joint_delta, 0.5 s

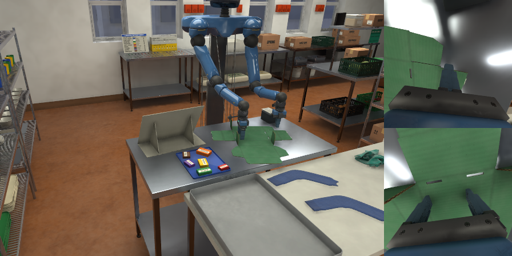R joints -25 38 42 0 -80 -59, 581 20 15, 0 0 -100, -99 10 0, 83. L joints 15 13 85 0 -98 -21, 503 328 36, 1 0 -100, 11 99 0, 0. Torso joints 809. Base. Camera 2341 -631 927, -89 15 -42, 16 99 2

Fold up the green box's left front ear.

R501514452501535500500 L507455513496528492501 T499 B500500500
